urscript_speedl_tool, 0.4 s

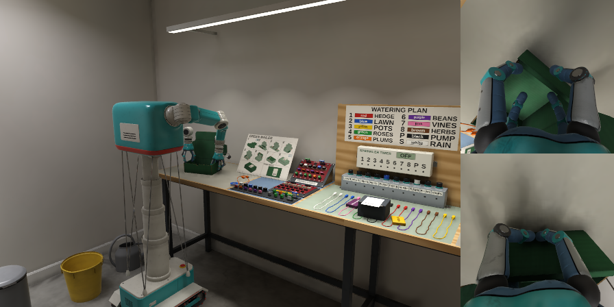R -103 578 2329, -9 99 5, -95 -7 -31, 20, tips 0 -14 114, 6 0 120, 0 20 118, -21 0 118. L -320 519 2390, -1 100 -3, -86 1 51, 56, tips 0 35 123, 38 0 123, 0 -34 123, -35 0 123. Base. Camera 1454, 0 20 98, 100 2 0

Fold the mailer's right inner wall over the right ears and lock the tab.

speedl(in_tool([-0.001, 0.004, 0.000, 0.05, 0.06, -0.01]), a=5) # right
rq_move(156) # right
set_thumb([0.000, -0.051, 0.019]) # right
set_index([0.137, 0.000, 0.075]) # right
set_middle([0.000, 0.086, 0.042]) # right
set_ring([-0.088, 0.000, 0.043]) # right
speedl(in_tool([0.000, 0.000, 0.000, 0.00, 0.00, 0.00]), a=5) # left
rq_move(143) # left
set_thumb([0.000, 0.000, 0.000]) # left
set_index([-0.005, 0.000, -0.001]) # left
set_middle([0.000, 0.000, 0.000]) # left
set_ring([0.000, 0.000, 0.000]) # left
set_base([0.000, 0.000, 0.000])
